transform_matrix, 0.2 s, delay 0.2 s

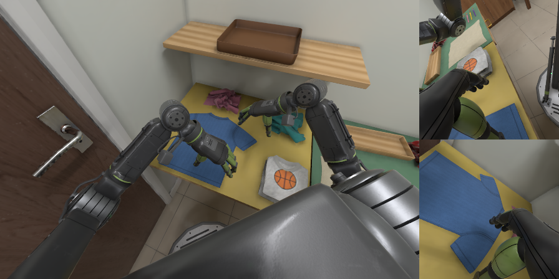R 384 -340 122, 0 0 -100, 82 57 0, 96, tips 15 -12 123, 21 106 124, 4 106 125, -13 107 122, -28 104 102. L 290 -128 119, -1 0 -100, 64 77 -1, 96, tips 15 12 123, 21 -106 124, 4 -106 125, -13 -107 122, -28 -104 102. Base. Head -23 54. Camera 89 -31 587, 54 -23 -81, -39 -92 0
right matrix: -0.574 0.819 0.003 0.384 0.819 0.574 0.003 -0.340 0.000 0.004 -1.000 0.122; gripper: 0.096; thumb: 0.015 -0.012 0.123; index: 0.021 0.106 0.124; middle: 0.004 0.106 0.125; ring: -0.013 0.107 0.122; little: -0.028 0.104 0.102
left matrix: -0.767 0.641 -0.014 0.290 0.641 0.767 -0.002 -0.128 0.009 -0.010 -1.000 0.119; gripper: 0.096; thumb: 0.015 0.012 0.123; index: 0.021 -0.106 0.124; middle: 0.004 -0.106 0.125; ring: -0.013 -0.107 0.122; little: -0.028 -0.104 0.102
base: 0.000 0.000 0.000
head: -0.398 0.943

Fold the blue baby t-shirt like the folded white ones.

right matrix: -0.574 0.819 0.004 0.385 0.819 0.574 0.002 -0.340 -0.001 0.004 -1.000 0.117; gripper: 0.090; thumb: 0.015 -0.001 0.124; index: 0.021 0.095 0.125; middle: 0.004 0.094 0.125; ring: -0.013 0.095 0.122; little: -0.028 0.095 0.106
left matrix: -0.762 0.648 -0.015 0.290 0.648 0.762 -0.001 -0.129 0.011 -0.010 -1.000 0.114; gripper: 0.090; thumb: 0.015 0.001 0.124; index: 0.021 -0.095 0.125; middle: 0.004 -0.094 0.125; ring: -0.013 -0.095 0.122; little: -0.028 -0.095 0.106
head: -0.404 0.944
